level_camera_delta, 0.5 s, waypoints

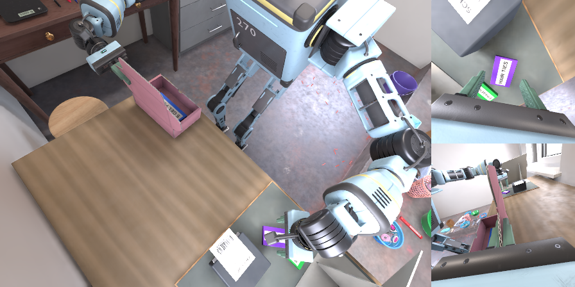R -203 537 479, 74 18 -64, -66 9 -74, 3. L 284 620 23, 1 100 0, 13 0 99, 75. Base. Camera 1448, 13 89 44, 99 -15 0

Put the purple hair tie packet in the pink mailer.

R500500500500500500497 L500545500500500500490 B500500500
